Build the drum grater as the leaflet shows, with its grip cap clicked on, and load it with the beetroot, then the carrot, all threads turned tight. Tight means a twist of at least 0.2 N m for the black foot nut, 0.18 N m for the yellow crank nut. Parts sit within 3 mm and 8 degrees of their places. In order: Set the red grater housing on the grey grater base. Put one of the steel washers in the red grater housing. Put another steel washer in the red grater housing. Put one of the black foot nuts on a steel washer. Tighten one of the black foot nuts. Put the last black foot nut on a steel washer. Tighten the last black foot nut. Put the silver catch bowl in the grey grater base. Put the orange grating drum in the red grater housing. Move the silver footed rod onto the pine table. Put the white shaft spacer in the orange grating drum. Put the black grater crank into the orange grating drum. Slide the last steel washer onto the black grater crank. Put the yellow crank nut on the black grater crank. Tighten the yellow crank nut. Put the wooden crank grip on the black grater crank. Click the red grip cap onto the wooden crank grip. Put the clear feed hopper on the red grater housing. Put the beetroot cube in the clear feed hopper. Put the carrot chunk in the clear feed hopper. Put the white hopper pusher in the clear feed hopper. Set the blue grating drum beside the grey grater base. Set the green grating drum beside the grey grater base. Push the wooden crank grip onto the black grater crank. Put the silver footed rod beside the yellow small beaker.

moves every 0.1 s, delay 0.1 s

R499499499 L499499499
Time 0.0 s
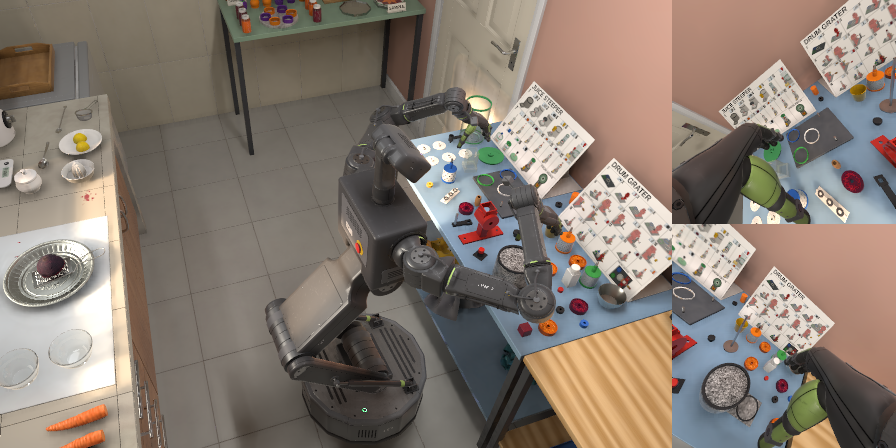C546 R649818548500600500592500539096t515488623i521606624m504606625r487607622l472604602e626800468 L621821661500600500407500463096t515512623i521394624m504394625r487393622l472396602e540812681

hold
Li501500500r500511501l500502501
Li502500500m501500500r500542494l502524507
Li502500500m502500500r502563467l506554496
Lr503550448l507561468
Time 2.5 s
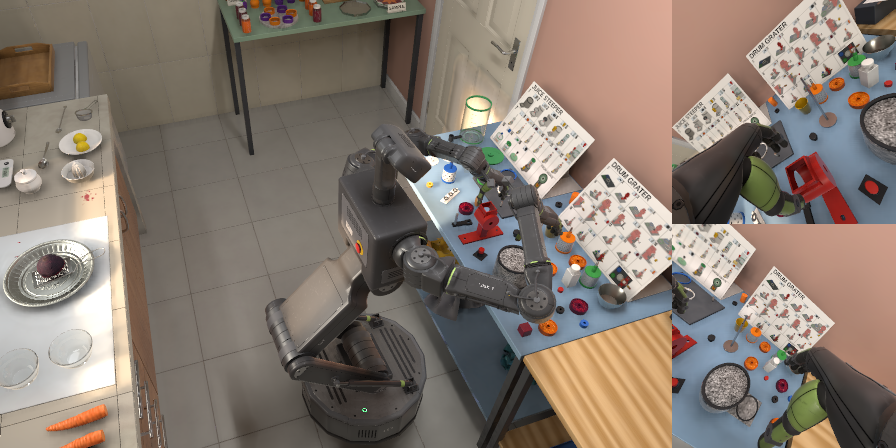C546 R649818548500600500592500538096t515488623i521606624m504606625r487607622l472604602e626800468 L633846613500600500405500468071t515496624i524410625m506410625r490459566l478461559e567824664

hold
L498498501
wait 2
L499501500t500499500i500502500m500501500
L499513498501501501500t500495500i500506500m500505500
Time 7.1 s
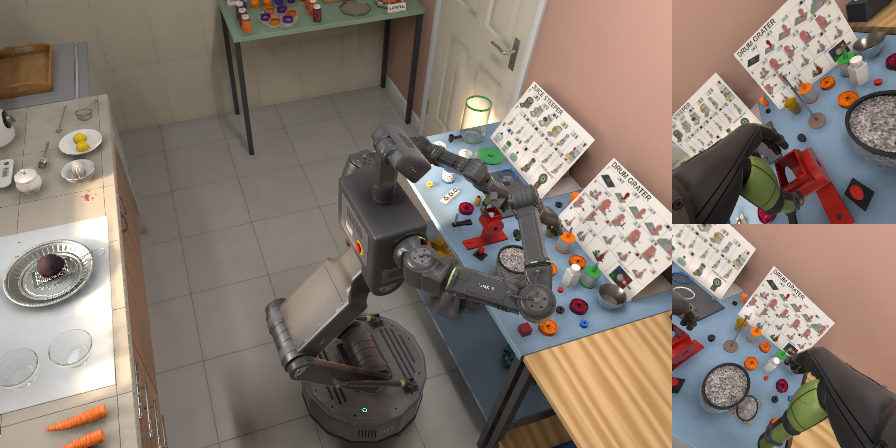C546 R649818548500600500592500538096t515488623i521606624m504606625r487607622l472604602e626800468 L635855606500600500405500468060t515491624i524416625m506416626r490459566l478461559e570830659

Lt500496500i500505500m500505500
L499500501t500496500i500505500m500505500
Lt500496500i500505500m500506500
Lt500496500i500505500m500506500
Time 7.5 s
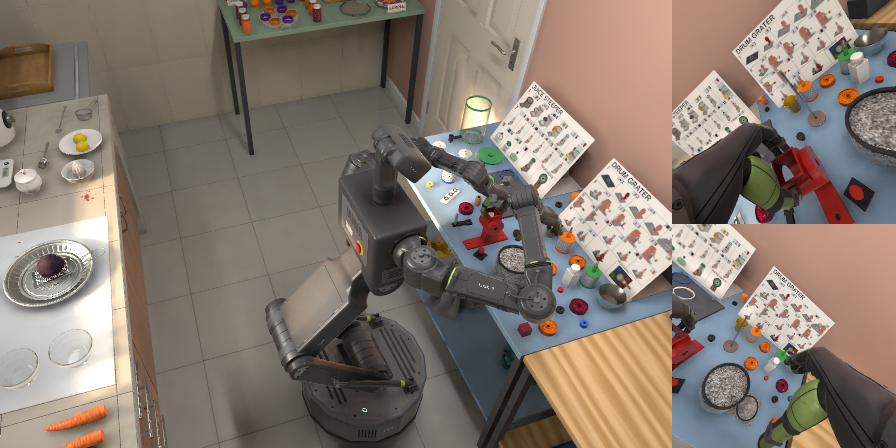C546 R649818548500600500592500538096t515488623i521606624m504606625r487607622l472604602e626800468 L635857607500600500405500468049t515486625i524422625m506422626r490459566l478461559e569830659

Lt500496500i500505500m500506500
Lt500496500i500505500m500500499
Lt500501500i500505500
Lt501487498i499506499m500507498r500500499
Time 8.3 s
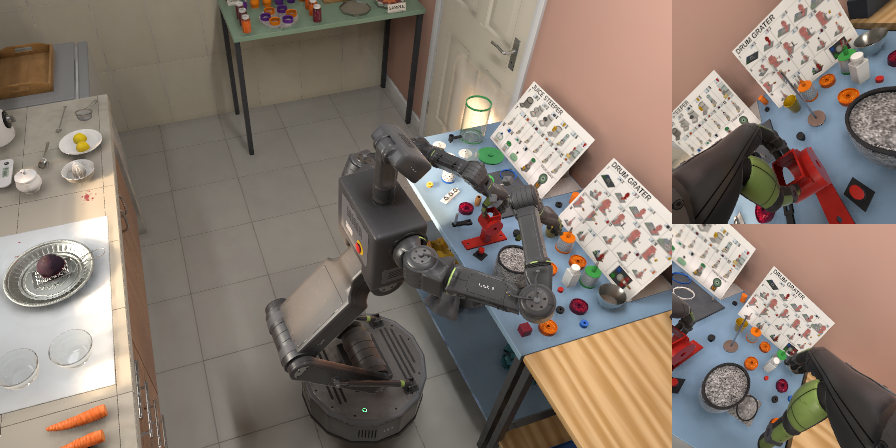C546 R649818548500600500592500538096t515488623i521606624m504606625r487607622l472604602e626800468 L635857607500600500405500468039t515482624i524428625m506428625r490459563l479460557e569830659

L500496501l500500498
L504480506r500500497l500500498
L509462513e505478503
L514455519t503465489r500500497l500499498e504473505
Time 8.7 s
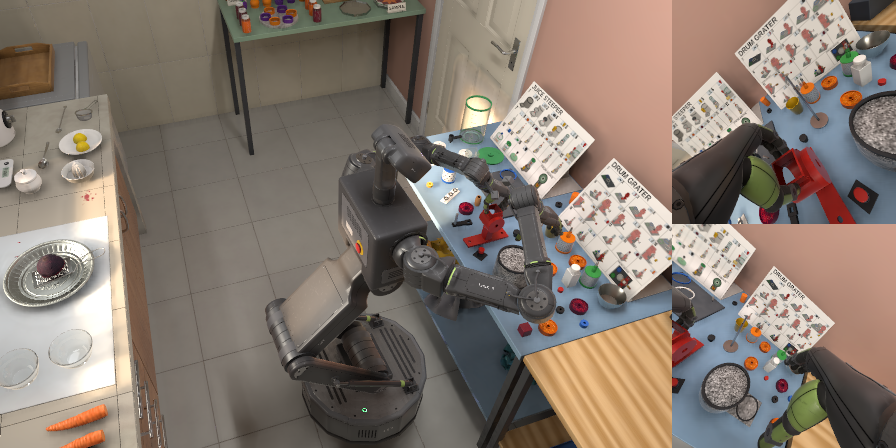C546 R649818548500600500592500538096t515488623i521606624m504606625r487607622l472604602e626800468 L638849609500600500405500468039t515481624i523428625m505428625r490459560l479460554e571826660

L518461525e502477504
L523472531r499499497l500499498e499482505
L527482536499501499500
L529491539
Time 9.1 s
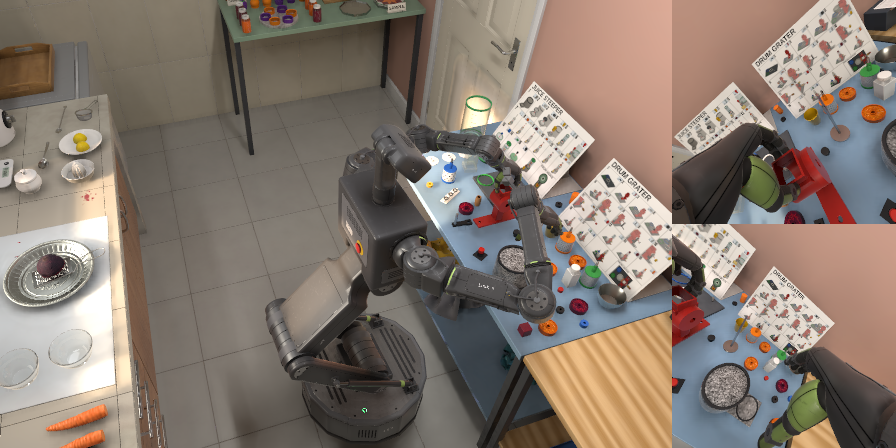C546 R649818548500600500592500538096t515488623i521606624m504606625r487607622l472604602e626800468 L648837622499600500405499469039t515482624i523428625m505428625r490459557l478459552e571818662

L530495539
L530498539r500498499l500499499
L530499538
L530500538
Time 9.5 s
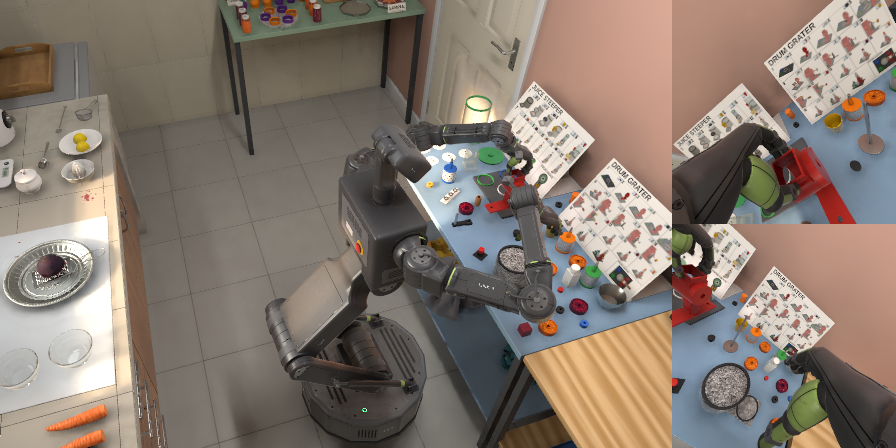C546 R649818548500600500592500538096t515488623i521606624m504606625r487607622l472604602e626800468 L661836639499600499405499469039t515482624i523428625m505428625r490457556l478458551e572815661

L529503537
L526514534
L522522529
L513517517
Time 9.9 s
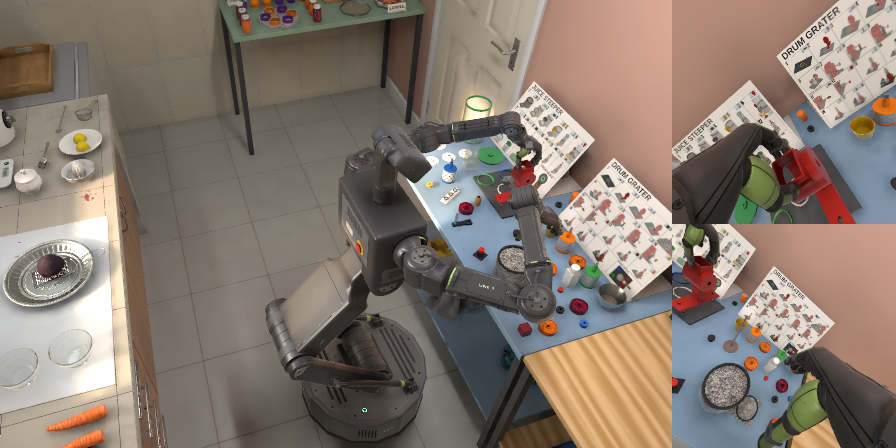C546 R649818548500600500592500538096t515488623i521606624m504606625r487607622l472604602e626800468 L673842654499600499405499469039t515482624i523428625m505428625r490457556l478458551e576814656

L504506505
hold
L498499499501500500500
hold
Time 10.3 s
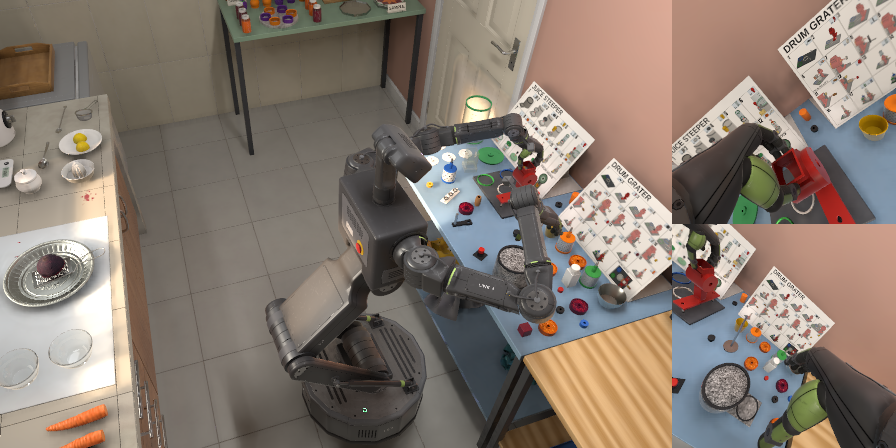C546 R649818548500600500592500538096t515488623i521606624m504606625r487607622l472604602e626800468 L674844655500600500405500469039t515482624i523428625m505428625r490457556l478458551e577815655

hold
L500502499500502500500
L500506498501503500500
L499506498
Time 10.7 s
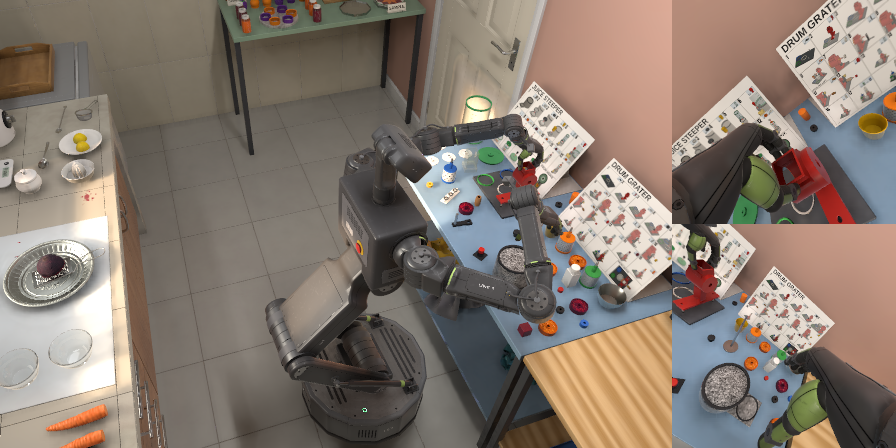C546 R649818548500600500592500538096t515488623i521606624m504606625r487607622l472604602e626800468 L675846655499600501404500471039t515482624i523428625m505428625r490457556l478458551e577816655

L499504499t502465489
L499502500
L498502500
L498501500
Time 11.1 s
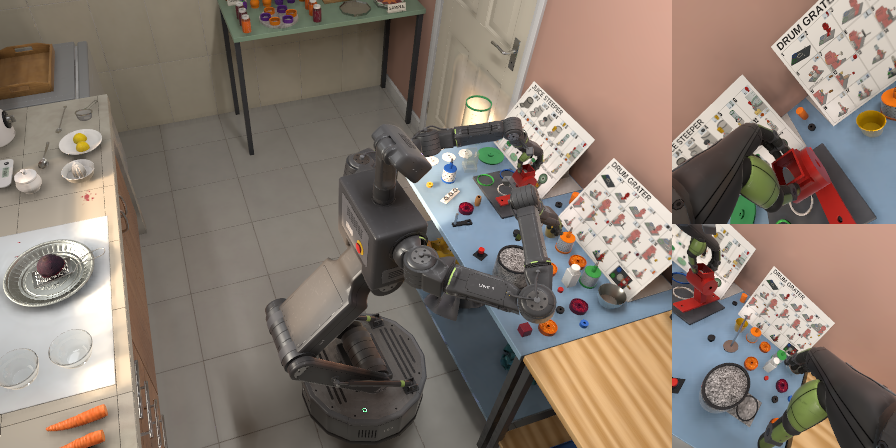C546 R649818548500600500592500538096t515488623i521606624m504606625r487607622l472604602e626800468 L675848655499600501404500472039t515482624i523428625m505428625r490457556l478458551e577817655

hold
hold
hold
L499506500
L499514500
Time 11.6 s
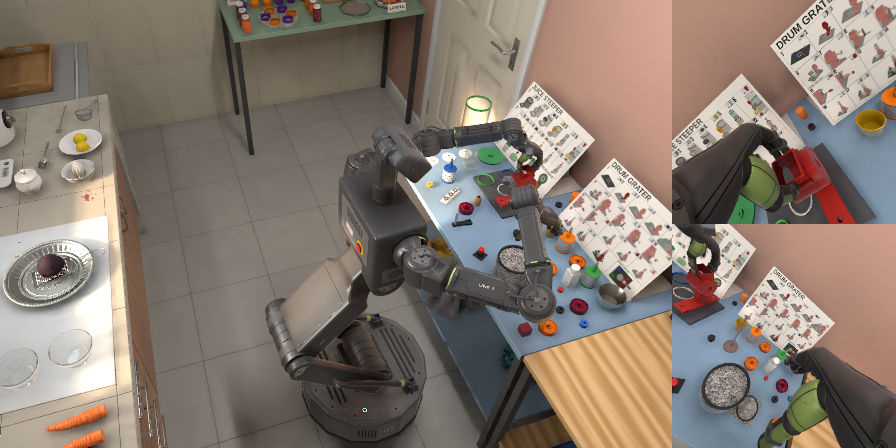C546 R649818548500600500592500538096t515488623i521606624m504606625r487607622l472604602e626800468 L675848655500600501404500472039t515482624i523428625m505428625r490457556l478458551e577818655

L499515500
L498508500
L497506500
hold
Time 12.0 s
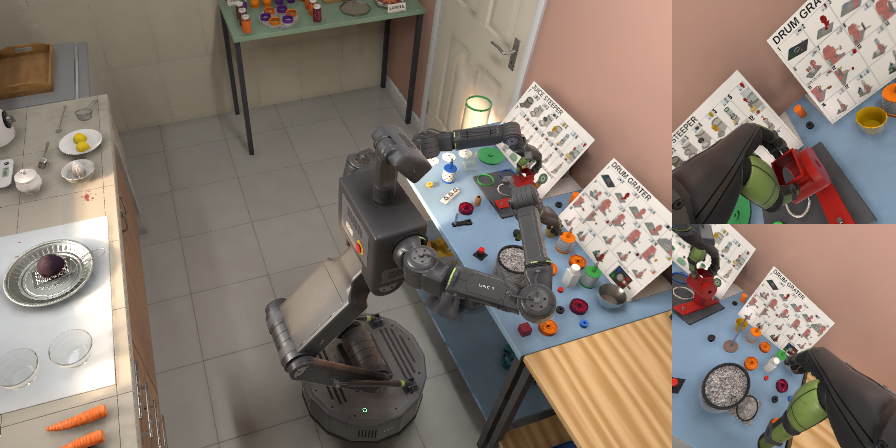C546 R649818548500600500592500538096t515488623i521606624m504606625r487607622l472604602e626800468 L675852655500600501404501472039t515481624i523427625m505428625r490457556l478458551e577819655

hold
hold
L498501500e499496501
L498497500e501495500
L498497501
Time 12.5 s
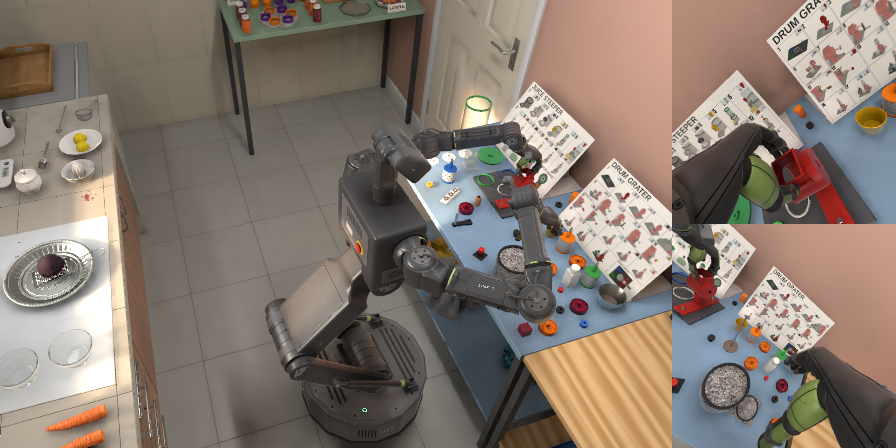C546 R649818548500600500592500538096t515488623i521606624m504606625r487607622l472604602e626800468 L675852655499600501404500471039t515481624i523428625m505428625r490457556l478458551e577818655

hold
hold
hold
L499497500
L499497499
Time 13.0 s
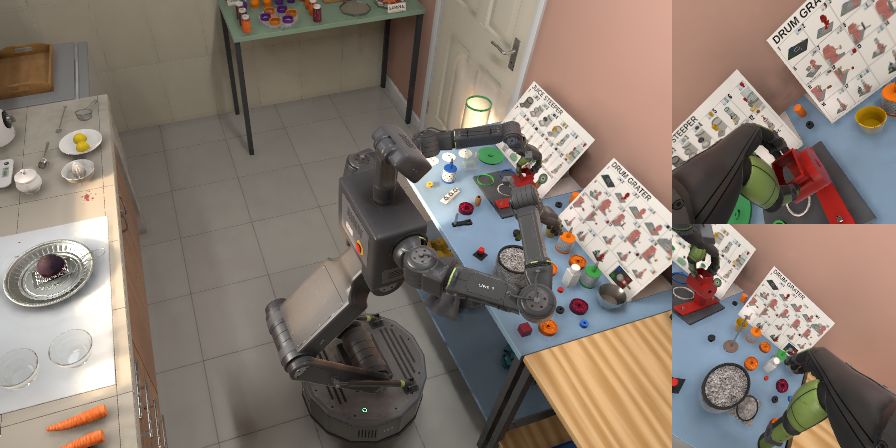C546 R649818548500600500592500538096t515488623i521606624m504606625r487607622l472604602e626800468 L675852655499600501404500471039t515481624i523428625m505428625r490457556l478458551e577818655

hold
hold
hold
L498499500500499499500
L498500500
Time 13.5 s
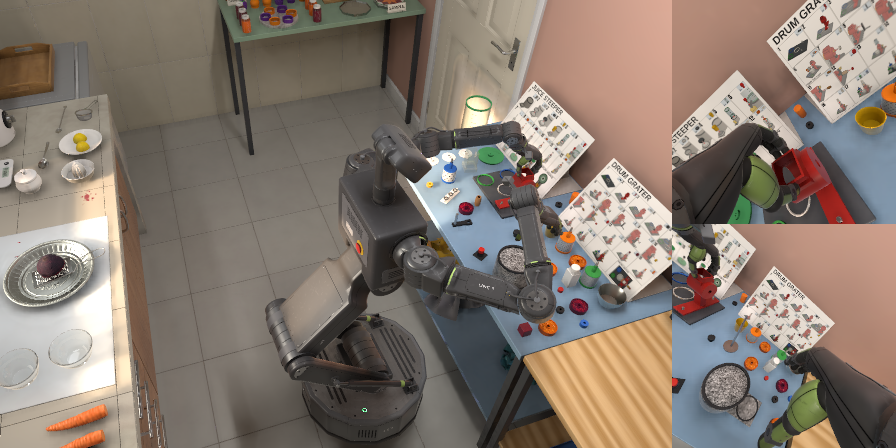C546 R649818548500600500592500538096t515488623i521606624m504606625r487607622l472604602e626800468 L675852655500600501404500471039t515481624i523428625m505428625r490457556l478458551e576818655

L498501500
L498502500
L499503500
L499503500
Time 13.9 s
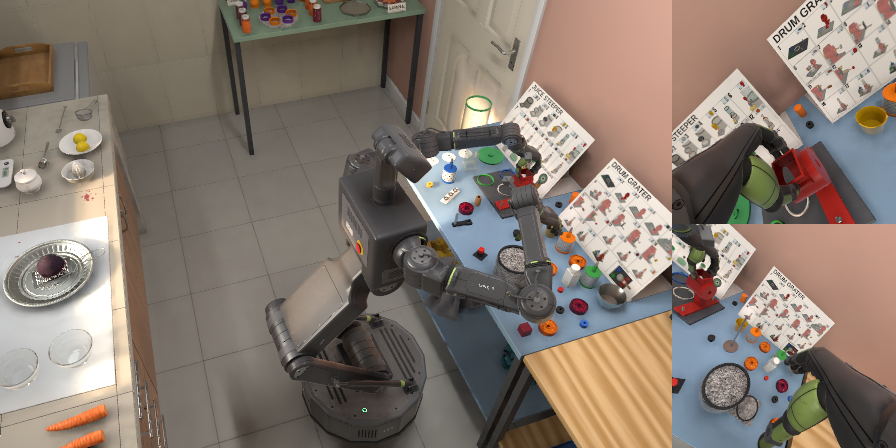C546 R649818548500600500592500538096t515488623i521606624m504606625r487607622l472604602e626800468 L675853655500600501404500471039t515481624i523428625m505428625r490457556l478458551e576819655

hold
Lt501465489i499518496m500519493
hold
hold
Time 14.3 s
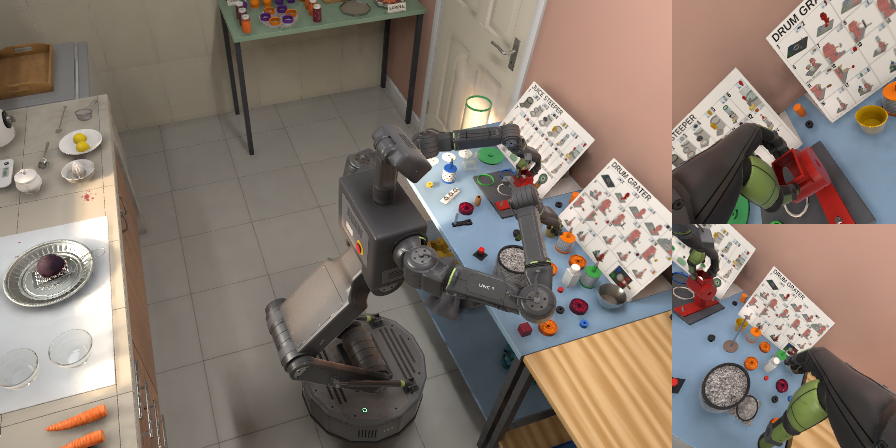C546 R649818548500600500592500538096t515488623i521606624m504606625r487607622l472604602e626800468 L675854655500600501404500471039t515481624i524428626m506428625r490457556l478458551e576820655

hold
hold
L499500500
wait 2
L498501500t501482496i499509498m500510497
Lt500501500i500501500m500501500
Lt500502500i500498500m500498500
L498500500500500500500t500504500i500496500m500496500
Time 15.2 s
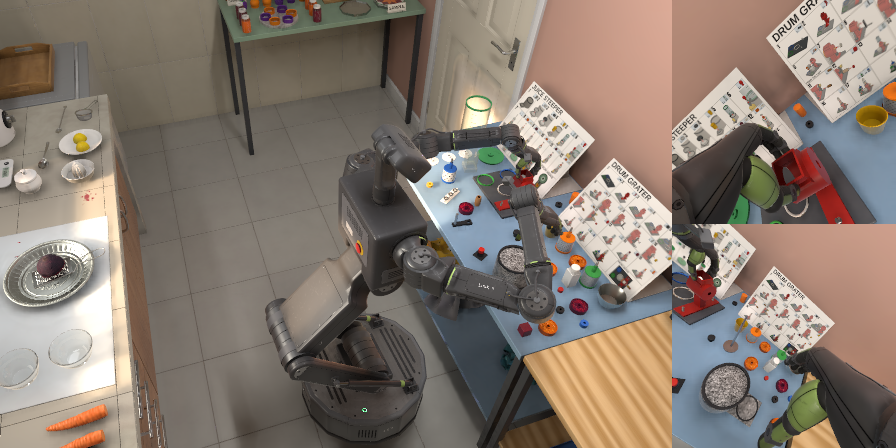C546 R649818548500600500592500538096t515488623i521606624m504606625r487607622l472604602e626800468 L675854655500600501404501471042t515483624i524427626m506427625r490457556l478458551e576820655

Lt500508500i500490500m500490500r500501502l500501501
Lt500509500i500489500m500486500r500503503l501502505
Lt500505500i500493500m500492500r500501505l500501503
Lt500501500m500498500r500501503l501502505
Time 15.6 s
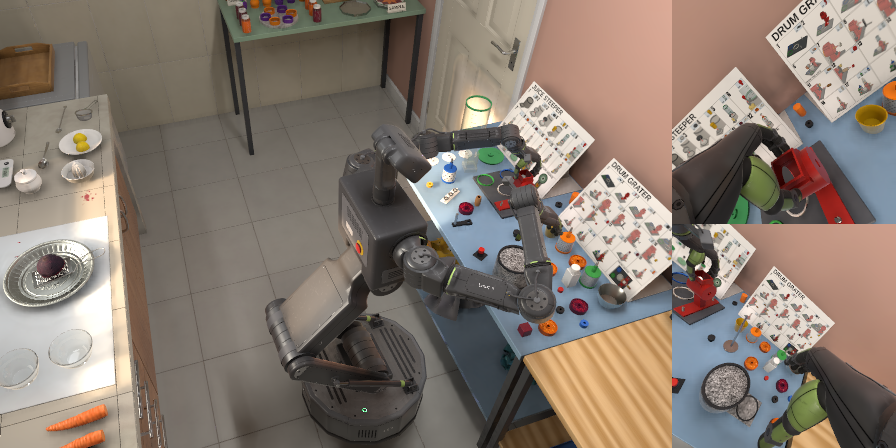C546 R649818548500600500592500538096t515488623i521606624m504606625r487607622l472604602e626800468 L674854655500600501404501471061t515492624i524416626m506415625r490459558l478459554e576820656

Lr500500502l501501504
Lr500501505
hold
Lr500501503l500500502
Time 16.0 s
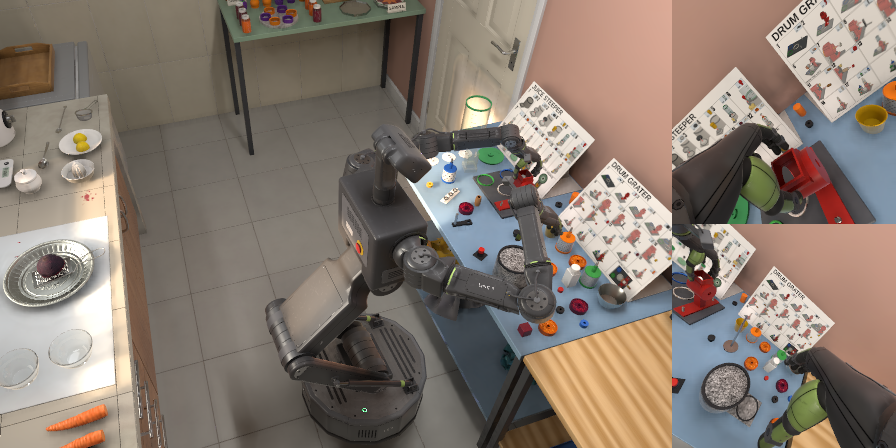C546 R649818548500600500592500538096t515488623i521606624m504606625r487607622l472604602e626800468 L674854655500600501404501471061t515492624i524416626m506415625r490460563l479461558e576820656

L495489499r500500502
L488472497t500499500
L487469496
L492483498
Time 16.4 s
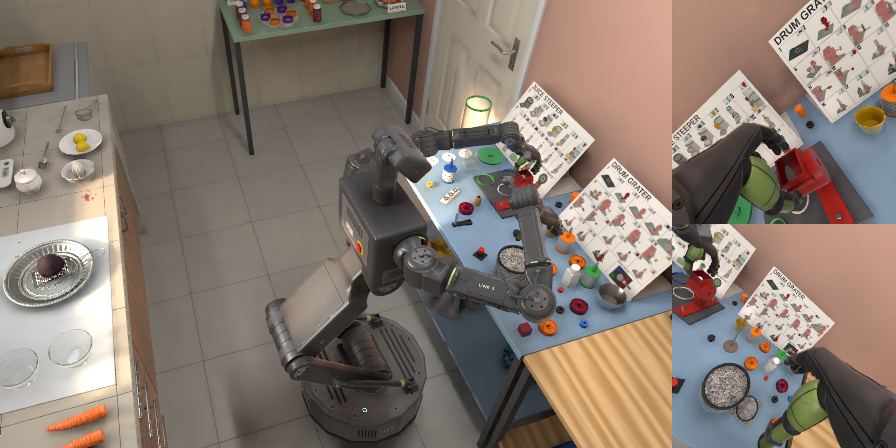C546 R649818548500600500592500538096t515488623i521606624m504606625r487607622l472604602e626800468 L672847654501600501404501470061t515491624i524416626m506415625r490460566l478461560e574817658

hold
hold
hold
L499498500
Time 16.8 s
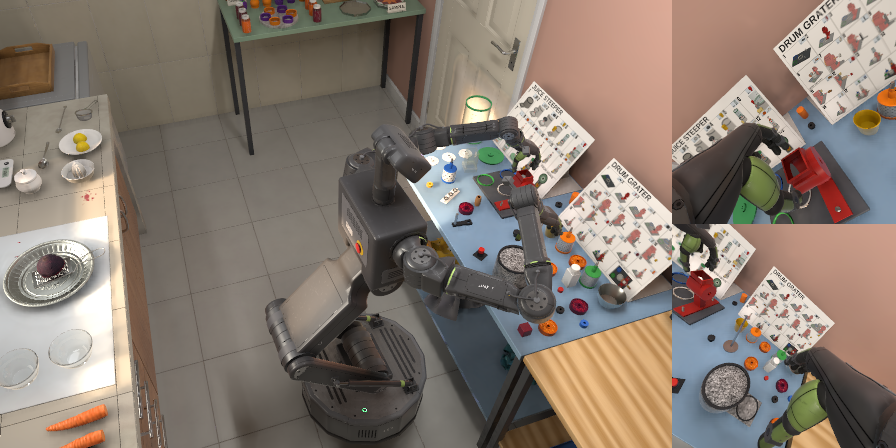C546 R649818548500600500592500538096t515488623i521606624m504606625r487607622l472604602e626800468 L671845654500600501404501470060t515491624i524416626m506415625r490460566l478461560e574817658

hold
Lt501502500i499497500m500505499
Lt500509501i496490501m499521490
Lt500516500i494483499m499534472
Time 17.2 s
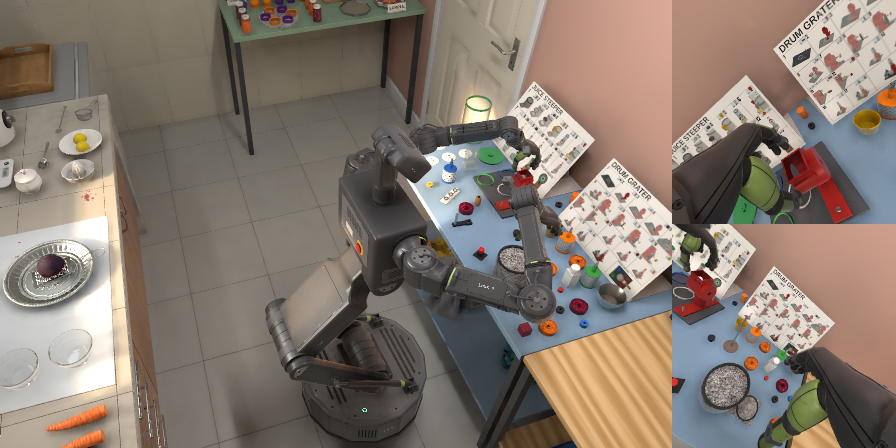C546 R649818548500600500592500538096t515488623i521606624m504606625r487607622l472604602e626800468 L671845654500600501404501470061t515492624i523414626m506419624r490460566l478461560e574817658

Lt500518499i493484498m500533457
Lt500512498i495490497m501519466
hold
Lm501502493
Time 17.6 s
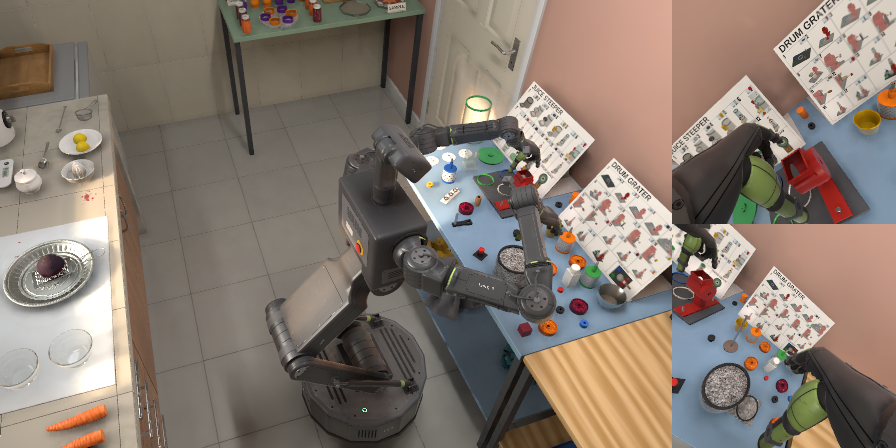C546 R649818548500600500592500538096t515488623i521606624m504606625r487607622l472604602e626800468 L671845654500600501404501470070t515511623i516396624m506456581r490460566l478461560e574817658

Lm500500495
Lm500500496
hold
L496499500t501492501i500507502m500500499
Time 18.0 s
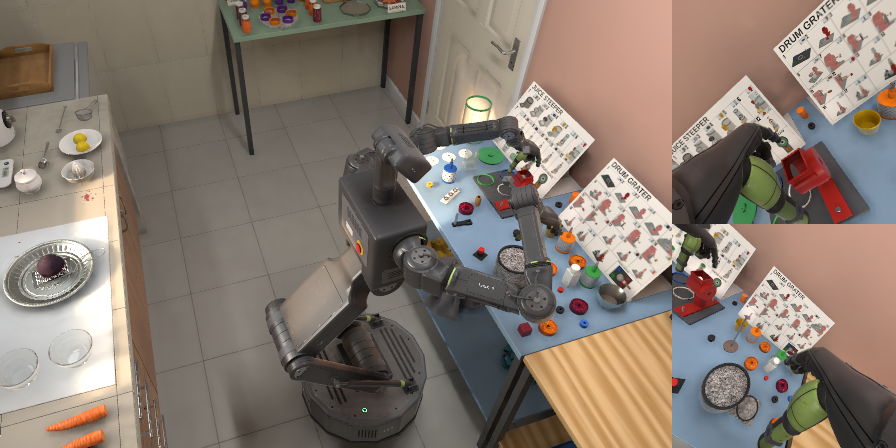C546 R649818548500600500592500538096t515488623i521606624m504606625r487607622l472604602e626800468 L671845654500600501404501470071t515512623i515395623m506457575r490460566l478461560e574817658

L478499502500506500500t501484501i500519497
L458499505500512500500t500485498i500517496
L446499507500516500500t500488493i500514488e455510537
L443499507500517500500t500488485i501512485
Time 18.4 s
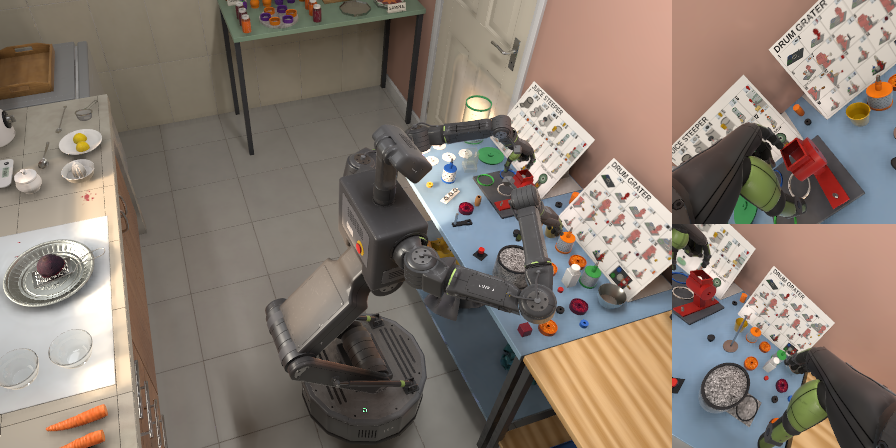C546 R649818548500600500592500538096t515488623i521606624m504606625r487607622l472604602e626800468 L660845655501600502402501481045t515496623i515414621m506457574r490460566l478461560e562821669

L444499506499516501500t501490485i501511489
L445500505499516501500t501489490i501510495
L446502505499517501500t500494496i500500499
L446505505500518501500t500492497i501505498m500500498r500500498l500500498
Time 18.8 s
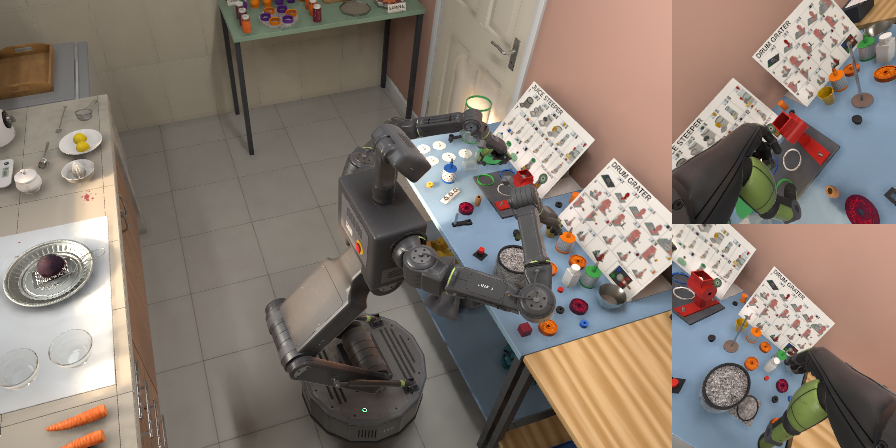C546 R649818548500600500592500538096t515488623i521606624m504606625r487607622l472604602e626800468 L636845657501600501400501505025t516482608i517428608m506457574r490460566l478461560e540823679

L450512505500518501500t500497499i500503500m500500499r500499500l501500500
L455521504499519501500m500500501r500500501
L463532504499519501500t501499501i500501501m500500501r500500501l500500501
L471540503499519500500t500499500i500502500
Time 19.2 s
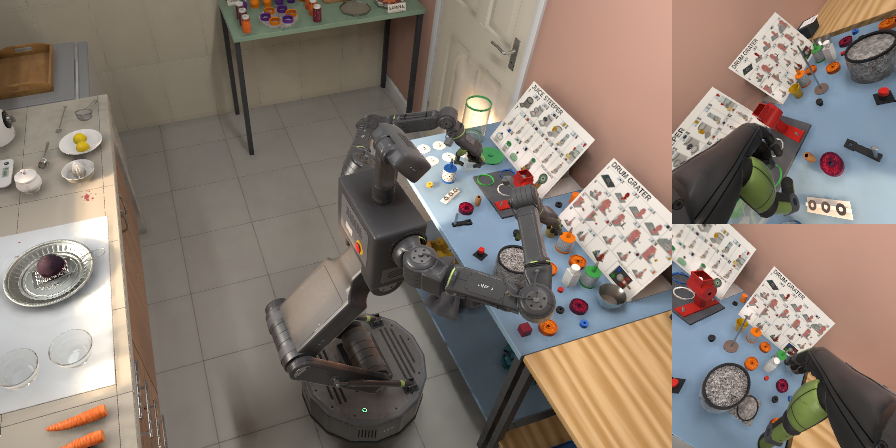C546 R649818549500600500592500538096t515488623i521606624m504606625r487607622l472604602e626800468 L616853659501600501405500532019t516478606i517430608m506457574r490460566l479461560e521825683

L480546502499518500500t501492498i502509497m500500498r500500498l500500498
L486550501500516501500t500498499i500503499m500499500r500500499l501500500e490510498
L488552501500516501500t500500501i499498500m500500501r500500501e495512497
L489549501500516500500t500503501m500500501r500500501l500500501e498512497
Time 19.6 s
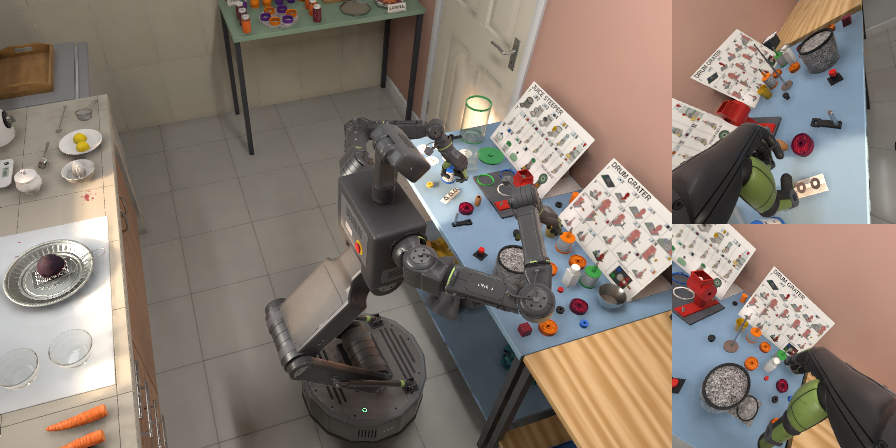C546 R649818549500600500592500538096t515488623i521606624m504606625r487607622l472604602e626800468 L608873660500600500417500555012t517473605i518435606m506456573r490460565l479461559e515829682

L493531500500510499500e500510497
L497510499i500499501e500504499
hold
hold
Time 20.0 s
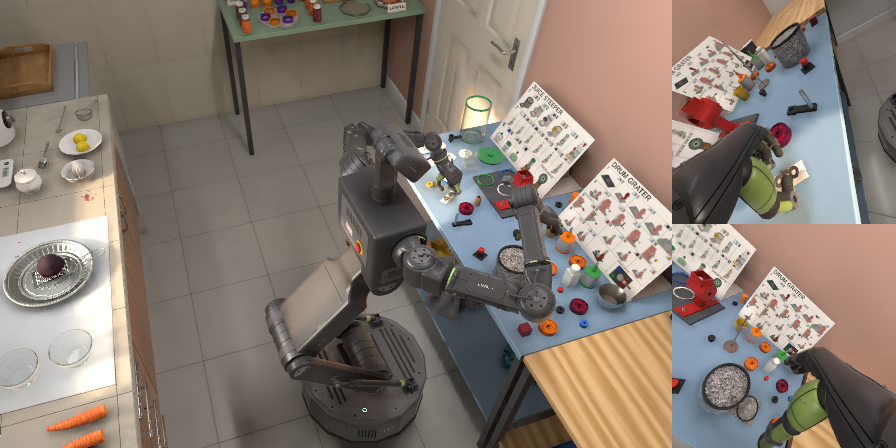C546 R649818549500600500592500538096t515488623i521606624m504606625r487607622l472604602e626800468 L606885660500600500424501565016t517475606i517431608m506456574r490460566l479461560e514831682

hold
L500499500
L500505500
L500516500500501501500
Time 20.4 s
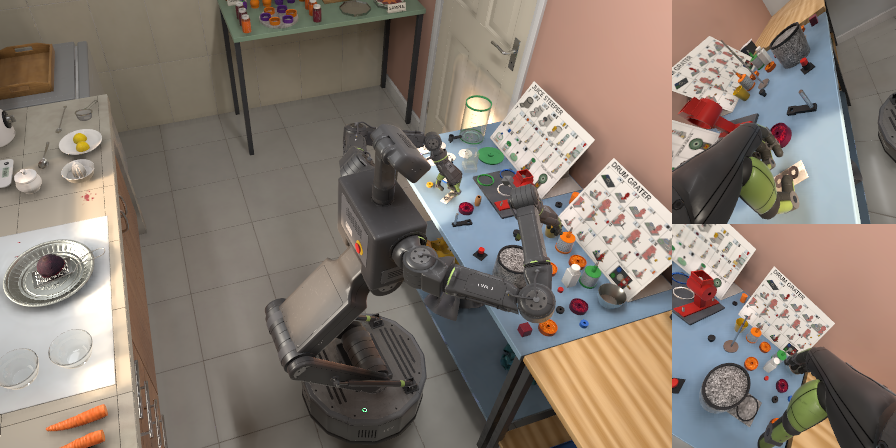C546 R649818549500600500592500538096t515488623i521606624m504606625r487607622l472604602e627800468 L606885660501600500424501564017t517475606i517431608m506456574r490460566l479461560e514832682

L500521499
L500517499
L499510499
hold
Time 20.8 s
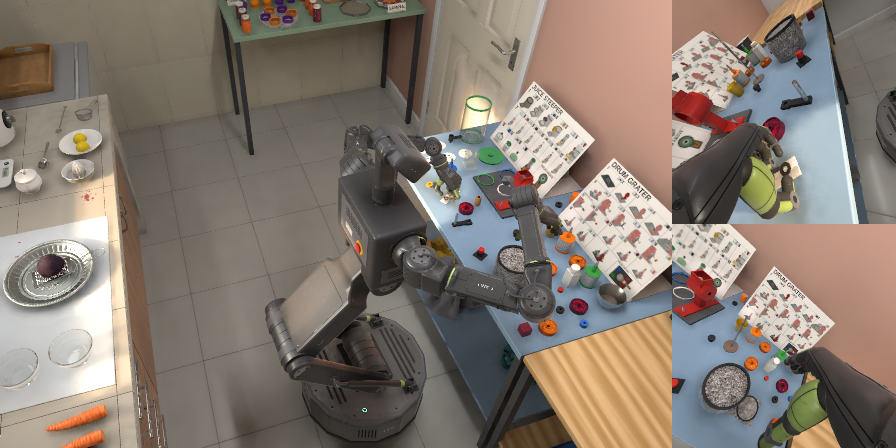C546 R649818549500600500592500538096t515488623i521606624m504606625r487607622l472604602e627800468 L606892660499600500424500565017t517475606i517431608m506456574r490460566l479461560e515835681

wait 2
L500499500
hold
Lt500495500i500505500
hold
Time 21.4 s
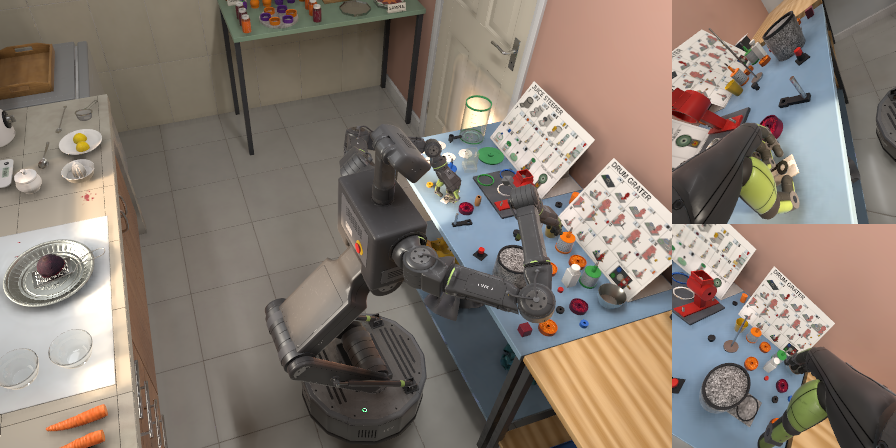C546 R649818549500600500592500538096t515488623i521606624m504606625r487607622l472604602e627800468 L606893660499600500424500565016t517475606i517431608m506456574r490460566l479461560e516835681

Li500505500
Li501505500
Li501506500
Lt501498500i501506500
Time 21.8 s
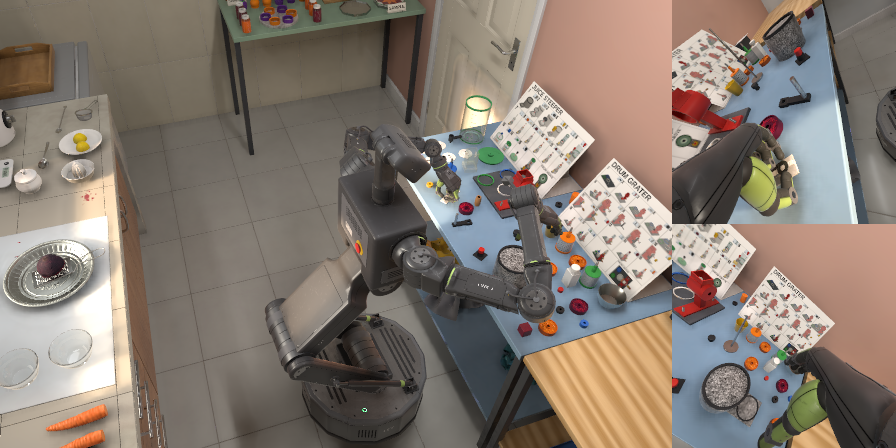C546 R649818549500600500592500538096t515488623i521606624m504606625r487607622l472604602e627800468 L606893660499600500424500565008t517470606i518438608m506457574r490460566l479461560e516835681

Lt500497500i500506500
Lt500496500i500506500
Lt500499499i500502498
Lt500499499m500500497r500500497l500500498
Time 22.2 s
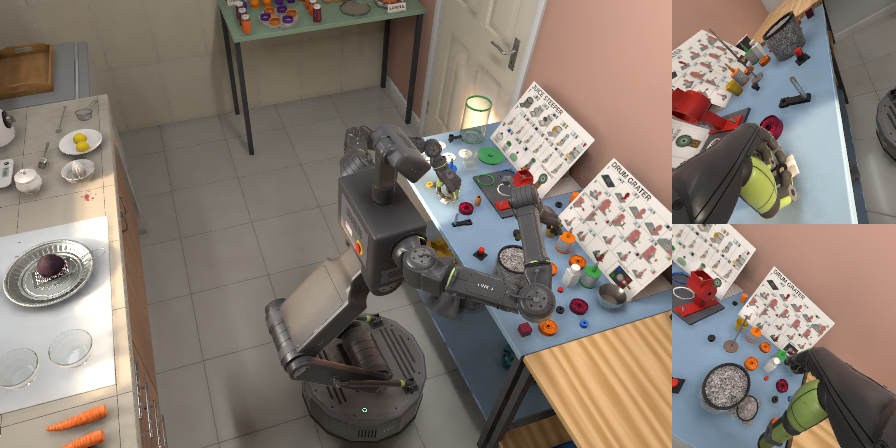C546 R649818549500600500592500538096t515488623i521606624m504606625r487607622l472604602e627800468 L606893660500600500424500565004t517469607i518443609m506457574r490460566l479461560e516835681

hold
Lm500500497r500500497l501500497
Lm500500497r500499498
Lt500498499i500502500r500499498l500499498
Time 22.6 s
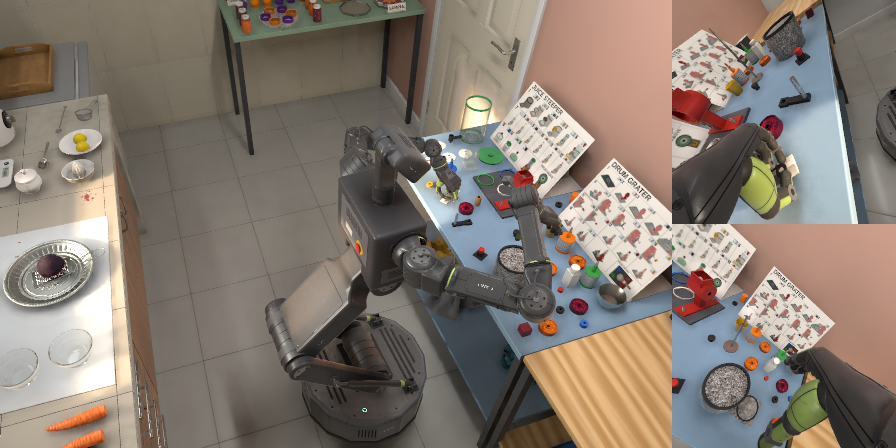C546 R649818549500600500592500538096t515488623i521606624m504606625r487607622l472604602e627800468 L606893660499600500424500565003t517468606i519443607m506457571r490460563l479461557e516835681

hold
Lm500500499r500500499
Li500503499
L500498499
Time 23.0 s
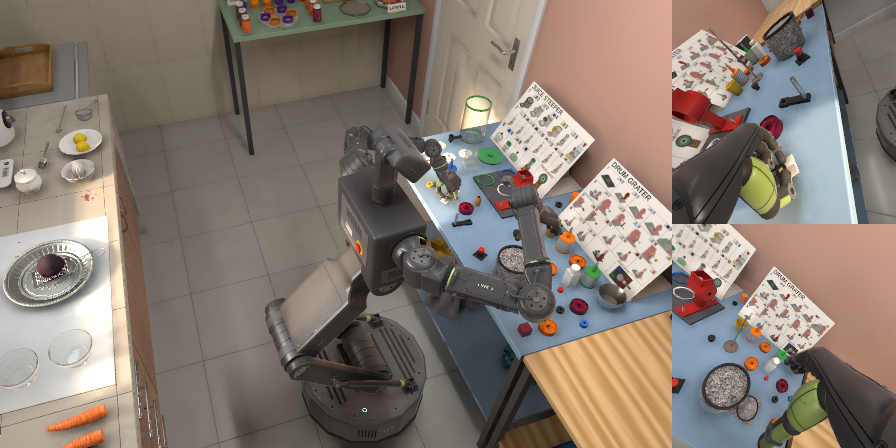C546 R649818549500600500592500538096t515488623i521606624m504606625r487607622l472604602e627800468 L606893660499600500424500565003t517467606i518443608m506456569r490459561l478460556e516835681

hold
hold
hold
L500495499
L500490499501499500500
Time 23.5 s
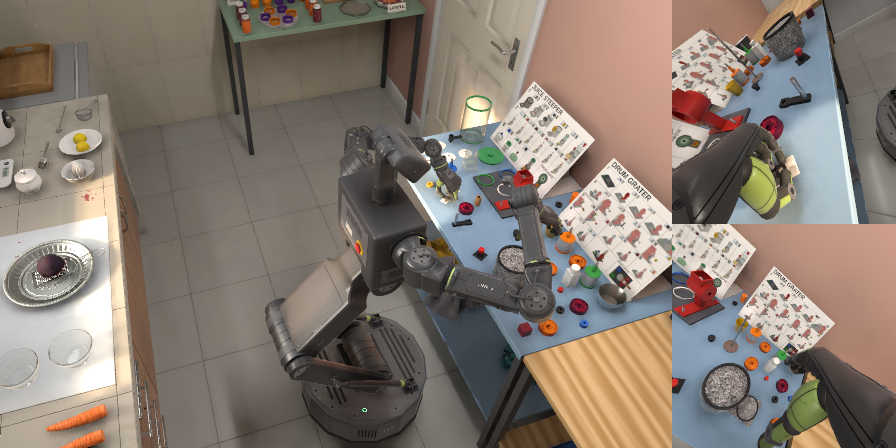C546 R649818549500600500592500538096t515488623i521606624m504606625r487607622l472604602e627800468 L606893660499600500424500565003t518467606i518443608m506456568r490459561l478460556e516835681

L501480499501496500500
L503472498500492500500
L506474498500487500500
L508480497500483500500
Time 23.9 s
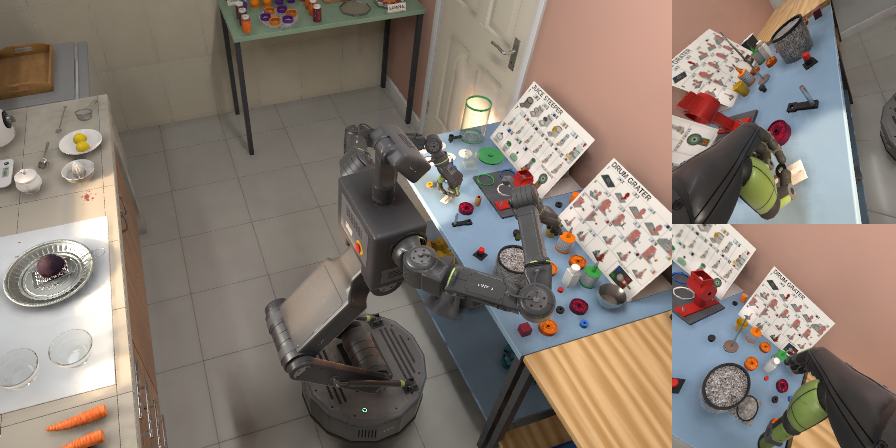C546 R649818549500600500592500538096t515488623i521606624m504606625r487607622l472604602e627800468 L607884660499600500419499558003t518467606i518443608m506456568r490459561l478460556e515831682

L509484497500482499500
L510486497500482499500
L511488497500481500500
L512491497500481500500
